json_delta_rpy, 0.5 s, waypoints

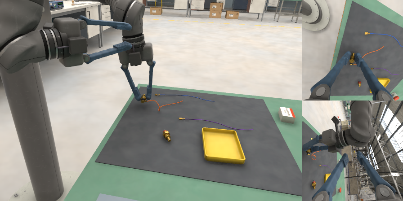R 492 -314 241, 79 62 0, 0 0 100, 30. L 537 -230 38, 17 0 -99, 99 1 17, 16. Camera 582 -906 365, -3 89 -46, 100 4 3

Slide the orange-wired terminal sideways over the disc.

{"right": {"rotation": {"roll": 0.3, "pitch": -0.1, "yaw": 0.1}}, "left": {"position": {"x": -3.4, "y": -3.3, "z": -21.0}, "rotation": {"roll": -0.1, "pitch": -0.1, "yaw": -0.1}, "grip": 0.00}}
